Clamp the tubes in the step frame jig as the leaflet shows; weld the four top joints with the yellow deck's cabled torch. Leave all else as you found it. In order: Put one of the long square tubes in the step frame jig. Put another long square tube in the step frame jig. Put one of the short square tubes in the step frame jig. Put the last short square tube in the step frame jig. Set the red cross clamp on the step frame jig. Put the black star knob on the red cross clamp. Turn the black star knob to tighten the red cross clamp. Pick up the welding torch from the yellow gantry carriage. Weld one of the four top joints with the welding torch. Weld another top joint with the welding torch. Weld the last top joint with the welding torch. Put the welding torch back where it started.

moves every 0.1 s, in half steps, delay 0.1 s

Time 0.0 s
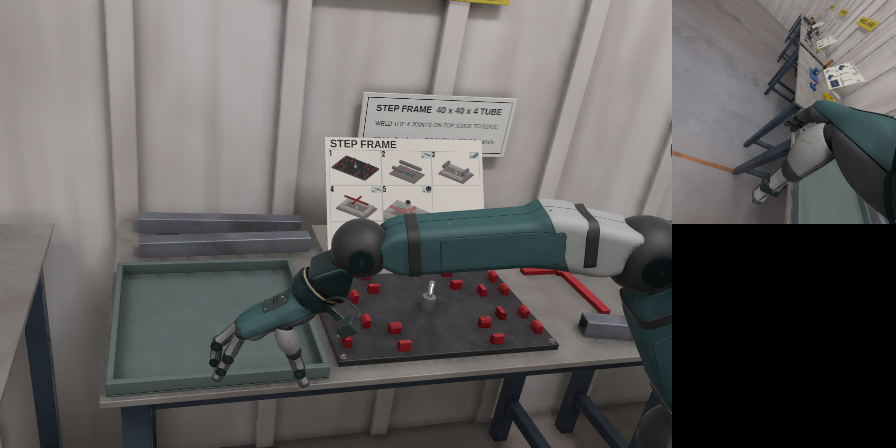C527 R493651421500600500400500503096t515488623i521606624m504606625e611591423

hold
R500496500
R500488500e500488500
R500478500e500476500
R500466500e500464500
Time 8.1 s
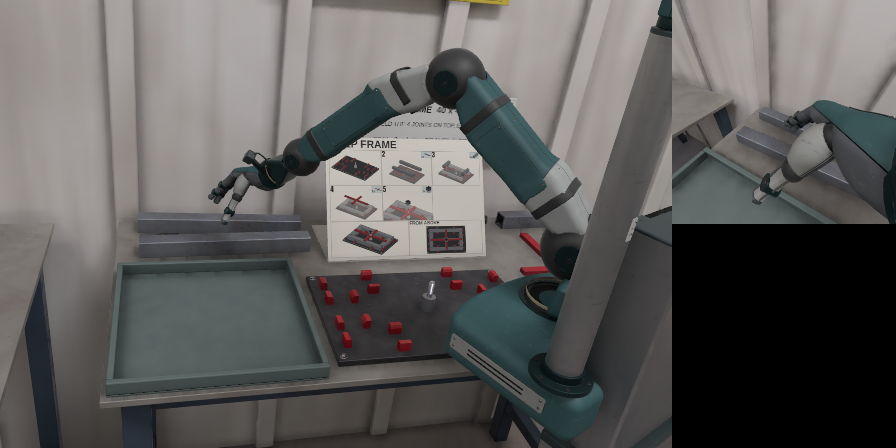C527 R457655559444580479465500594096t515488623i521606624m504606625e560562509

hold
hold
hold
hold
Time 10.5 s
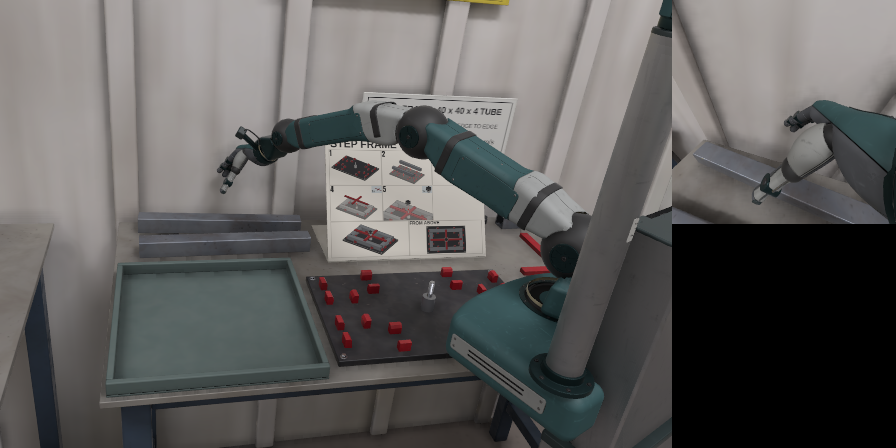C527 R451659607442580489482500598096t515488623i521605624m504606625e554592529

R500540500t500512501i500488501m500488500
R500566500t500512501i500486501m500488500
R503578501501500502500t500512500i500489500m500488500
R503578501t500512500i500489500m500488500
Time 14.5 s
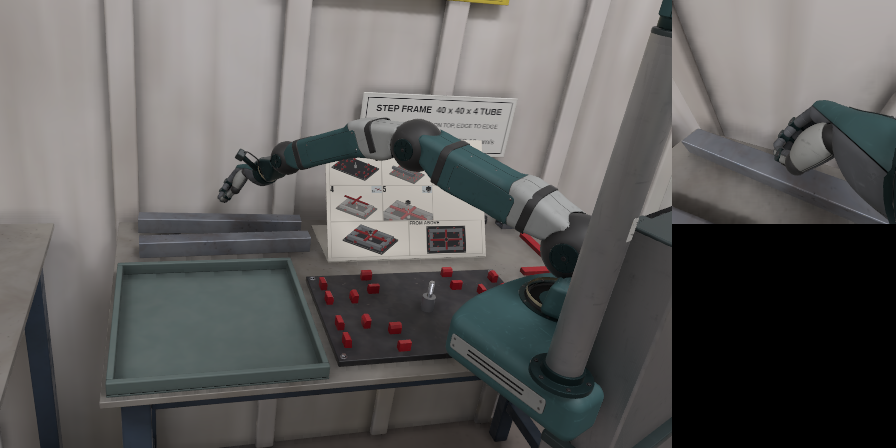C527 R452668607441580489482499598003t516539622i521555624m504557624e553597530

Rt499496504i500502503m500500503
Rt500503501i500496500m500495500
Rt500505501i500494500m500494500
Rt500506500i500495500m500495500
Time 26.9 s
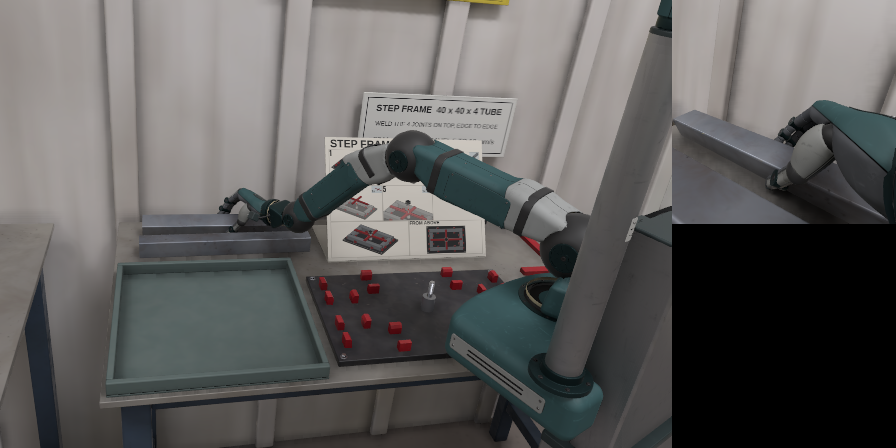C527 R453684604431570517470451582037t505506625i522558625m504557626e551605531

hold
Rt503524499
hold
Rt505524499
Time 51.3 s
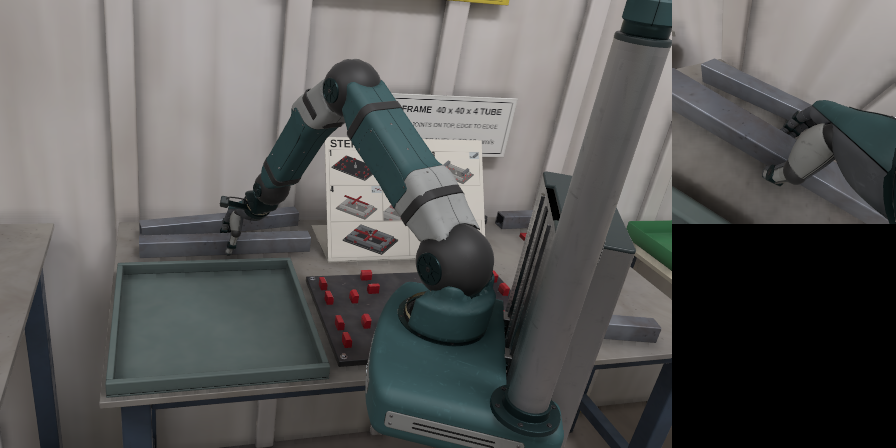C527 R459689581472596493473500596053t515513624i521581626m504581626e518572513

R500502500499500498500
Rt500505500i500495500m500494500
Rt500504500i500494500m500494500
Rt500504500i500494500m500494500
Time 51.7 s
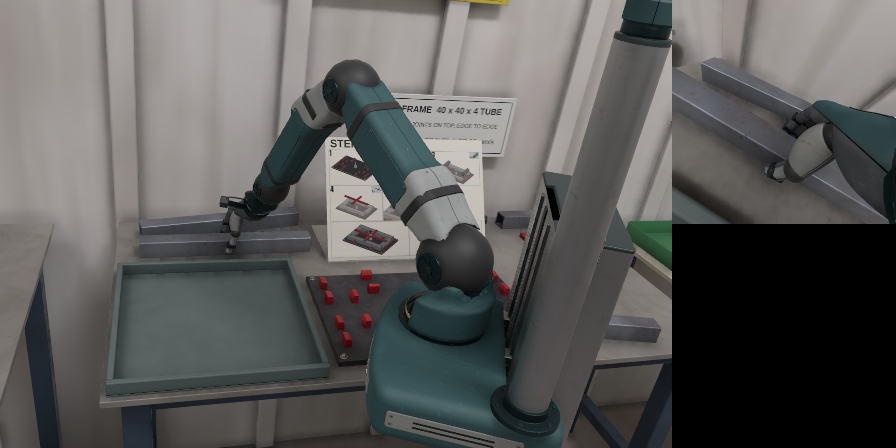C527 R459689581473596492473500596041t515518624i521574626m504573626e518572513

Rt500499500i500493500m500494500
Ri500493500m500499500
Rt501511498i500493498m500496498
R501500497t502524495i500487496m500493497
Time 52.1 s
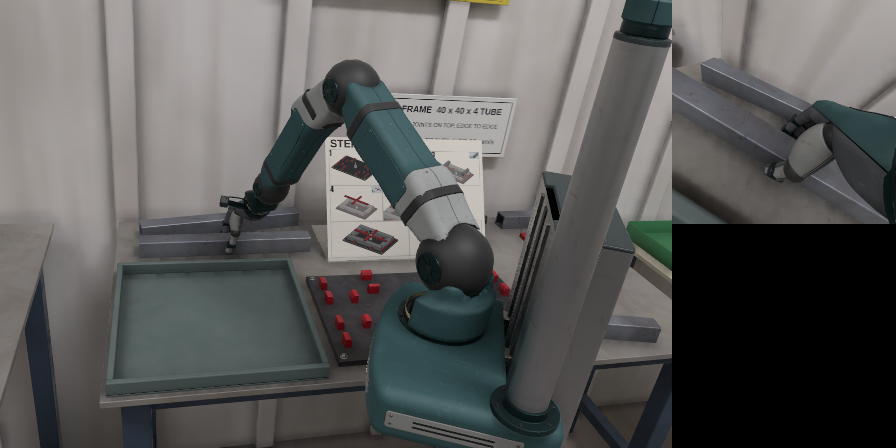C527 R459689581473596492473500596037t515518624i521570626m504570626e518572513

R501498495496500498500t503532491i499482494m500489496
R501494495492500495500i499481494
R500492493488500491500i499479494m500487496
R501492490483498487500
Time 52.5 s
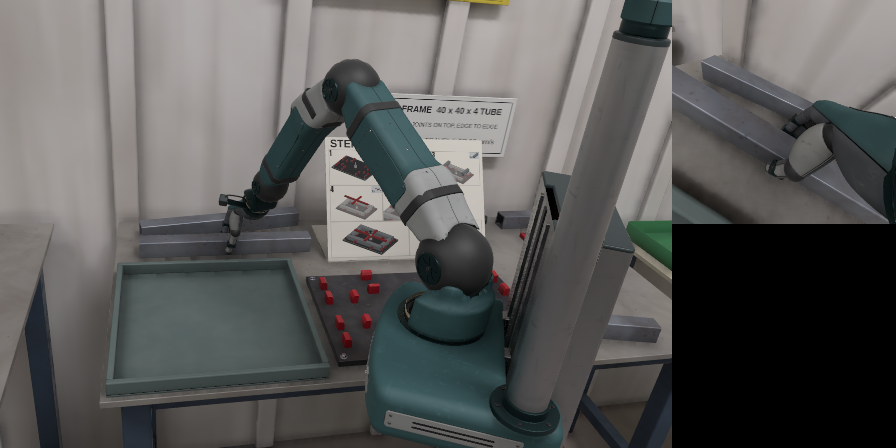C527 R459689580476596488473506596034t515521624i521570626m504571626e518572513

R499490491478498483500t503530491m501487496
R499490494474498480500
R499490494474498480500
R499490491474496480500
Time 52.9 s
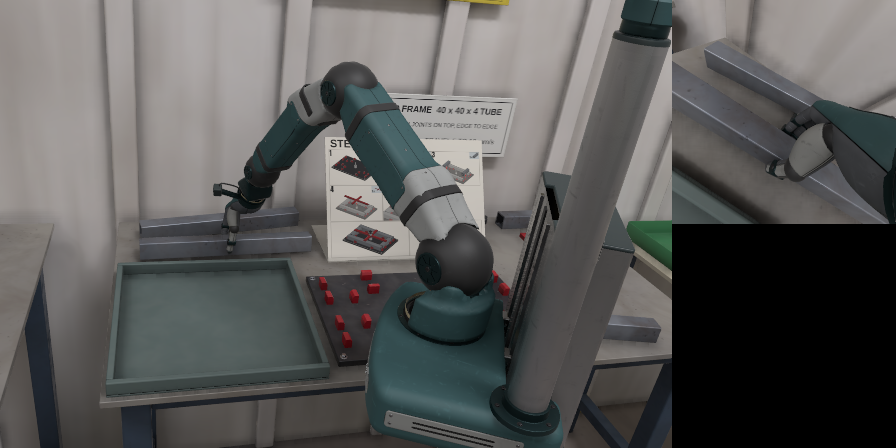C527 R459688579489595472473525593034t514521625i521569626m504571626e517574514

R499492491474496480500
R499492491474496480500
R499492494474494480500
R500494493474492480500t505530490
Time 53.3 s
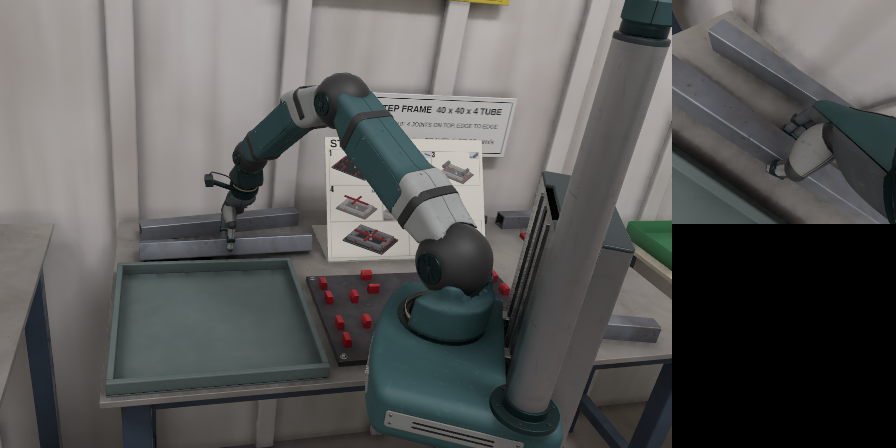C527 R460687576503589455476544586034t514521625i521570626m505571626e514580516

R500494493474492480500
R499494491474492480500
R499494491477492481500
R500496493479492484500
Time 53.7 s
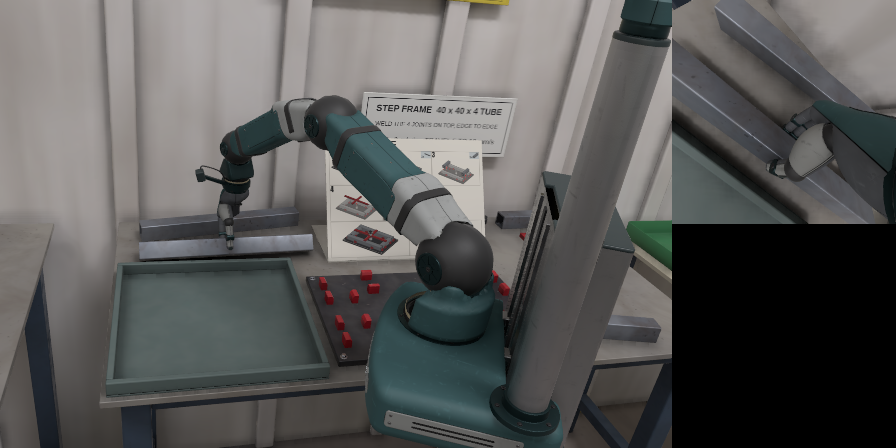C527 R460687574518579441478562576034t514522624i522571626m505572627e511593520

R501494495488496491500
Rt505528491i499477492m500485494
hold
hold
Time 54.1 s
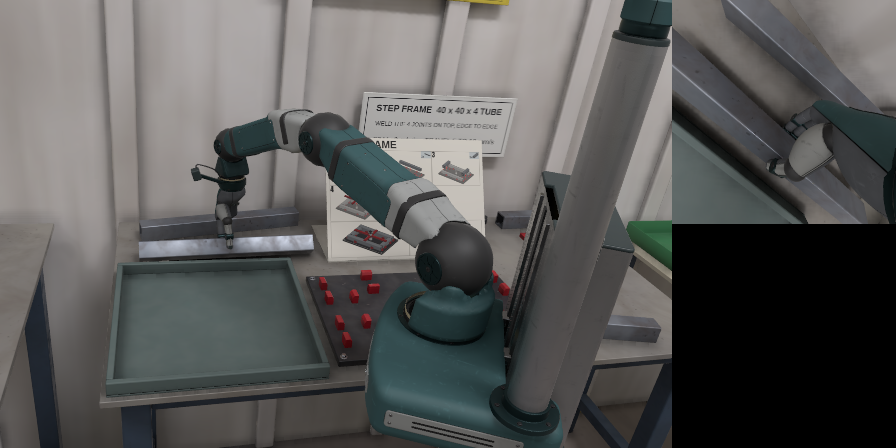C527 R460687574522575437479566572034t515523624i522571626m504572627e510598521

hold
R500494500495498496500
R501492497490498492500
R501490497489498493500
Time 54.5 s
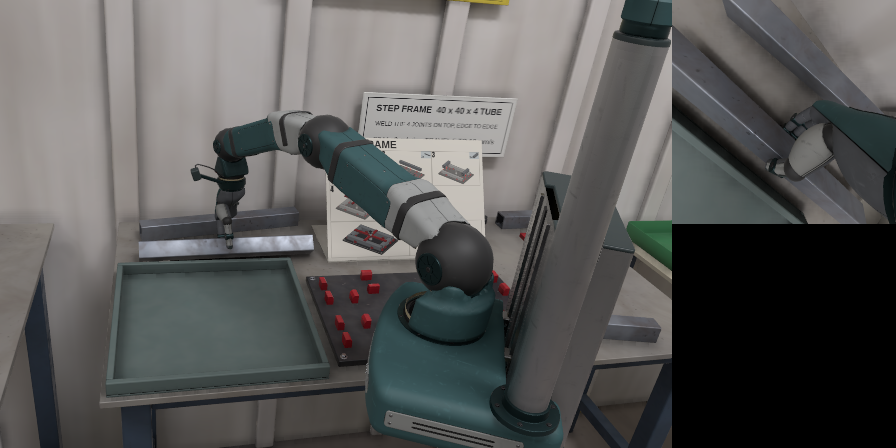C527 R460686574524573436480569570034t516523624i522572626m504572627e509601521

R501488495490496492500
R503484493492496495500
R503482493493498497500t503526492m500484494
R502478496495498496500t501527491i498477493m500485495
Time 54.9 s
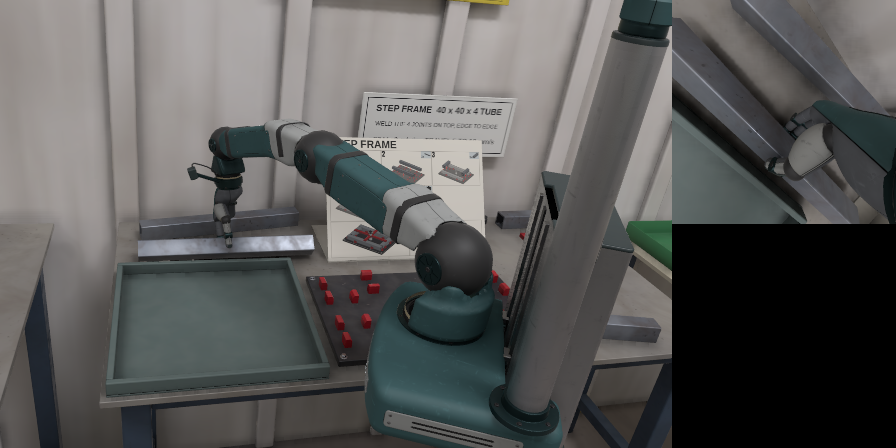C527 R460685572528568432481573566034t517524624i522573626m504572627e508607522

R502470499495498496500
R499470498
R502474496
R501480495
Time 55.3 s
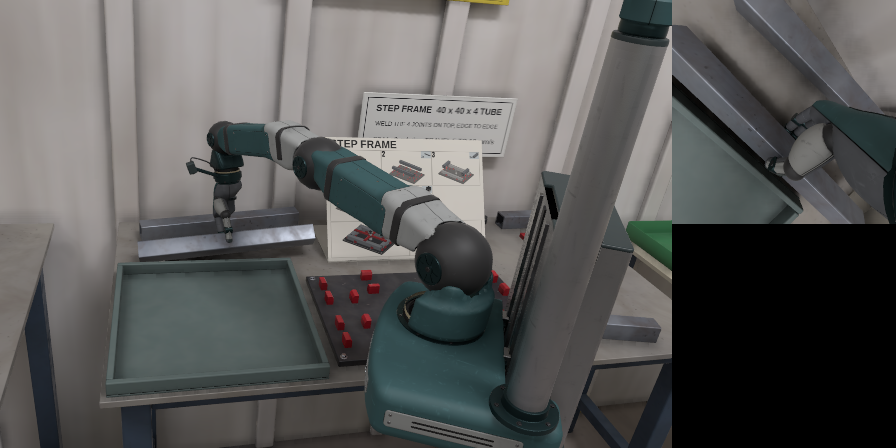C527 R461682572530566431482575564034t517525624i521574626m504573627e508609522

R502482496
hold
hold
hold
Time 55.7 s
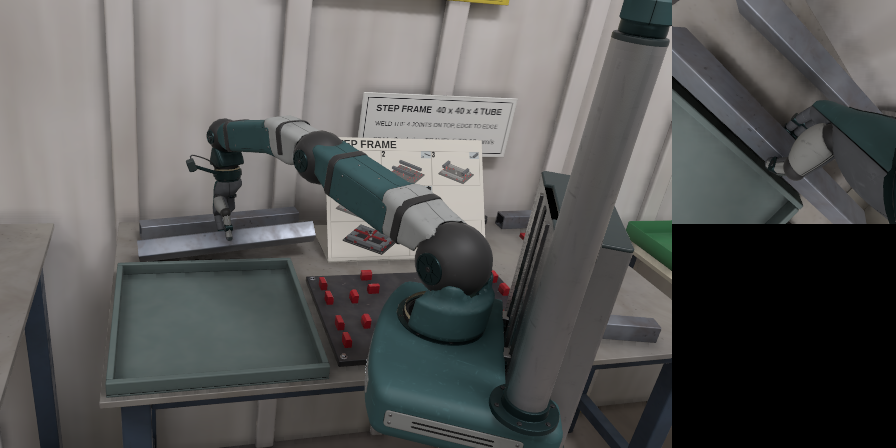C527 R461681571530566431482575564034t517525624i521574626m504573627e508607521

hold
hold
hold
hold
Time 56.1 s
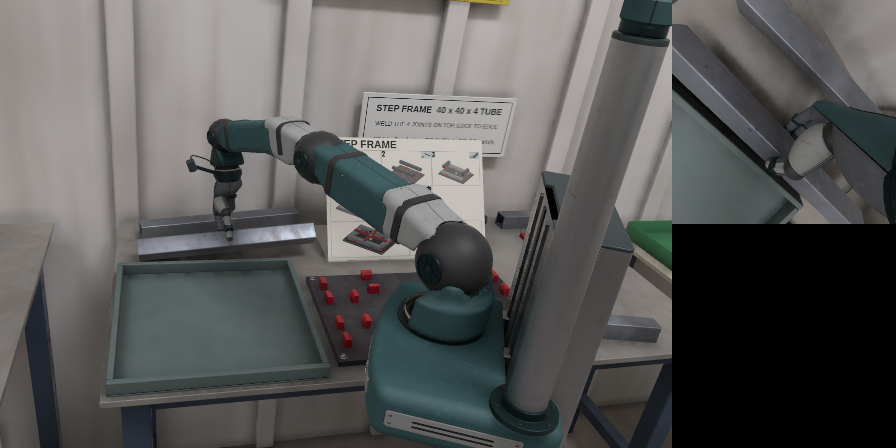C527 R461681571530566431482575564034t517525624i521574626m504573627e508607521

R503488498
hold
hold
hold
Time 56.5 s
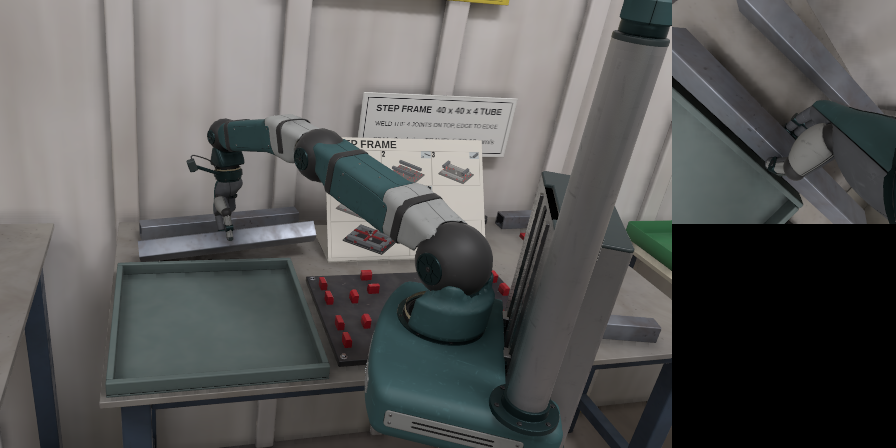C527 R461680571530566431482575564034t517525624i521574626m504573627e508606521

R501478495
R502464487
R500452484502502499500
R500454484
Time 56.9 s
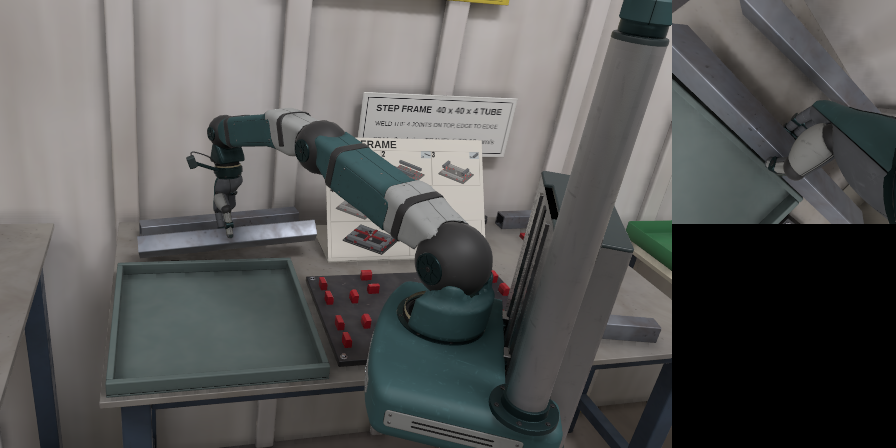C527 R461675569530566431483575564034t517525624i521574626m504573627e508599520

R501456486
R502460487
R502470492
R501482497
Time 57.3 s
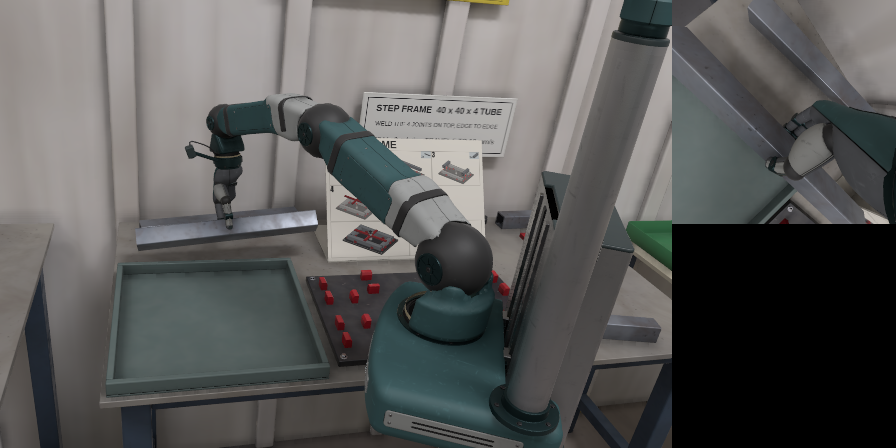C527 R461670566530566431483575564034t517525624i521574626m504573627e509592518

hold
hold
R510490485501502502500
R521488469503502501500
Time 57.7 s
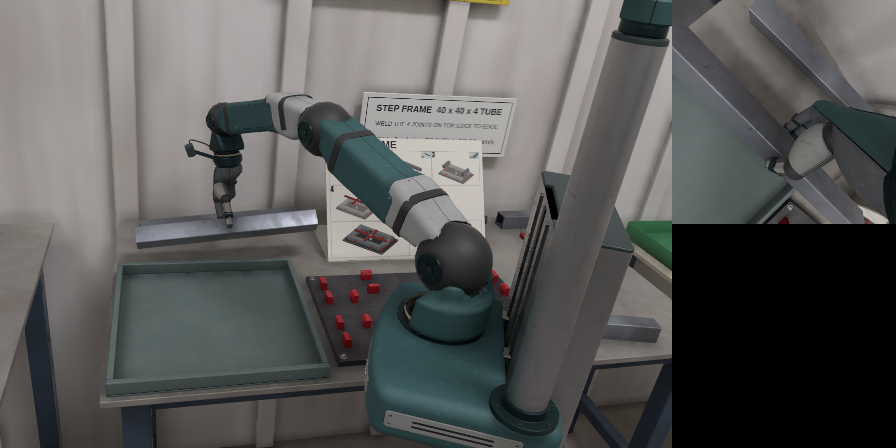C527 R462670565529566431483575565034t517525624i521574626m504573627e509590518

R531486451
R537484441503500501500
R545486438504500502500
R551486442
